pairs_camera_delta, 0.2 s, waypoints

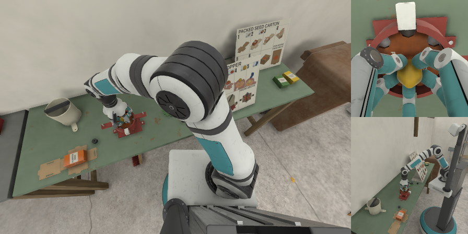R -274 10 706, 2 48 88, -80 -52 30, 24, tips 0 -19 145, 18 -6 145, 13 16 144, -13 16 145, -19 -5 145. Base. Camera 1580, 0 -48 -87

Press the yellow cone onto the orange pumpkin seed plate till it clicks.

position x=-1 y=-2 z=-1 rotation rx=-0.1 ry=-0.3 rz=+0.1 grip=-15 thumb thumb_x=+0 thumb_y=+24 thumb_z=-16 index index_x=-31 index_y=+10 index_z=-24 middle middle_x=-20 middle_y=-26 middle_z=-23 ring ring_x=+21 ring_y=-28 ring_z=-25 little little_x=+32 little_y=+9 little_z=-24 | base forward=+0 left=+0 turn_left=+0.0
